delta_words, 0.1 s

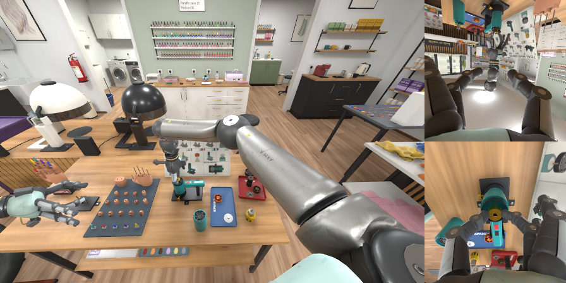R -178 590 476, 1 100 0, -4 0 100, 19, tips 0 -20 144, 23 78 145, 0 17 146, -23 77 145. L -453 435 290, 78 34 52, -55 0 83, 44, tips 0 31 145, 23 -101 131, 0 -30 147, -23 -101 131. Base. Head -24 36. Camera 728, 0 59 80, 100 0 0

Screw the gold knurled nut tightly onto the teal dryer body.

R near 1 tipaway 0 close 15t500510497i500500500m500485495r500500500 L right 0 open 1t500500500i500498498m500500500r500498498 B500500500 E501500
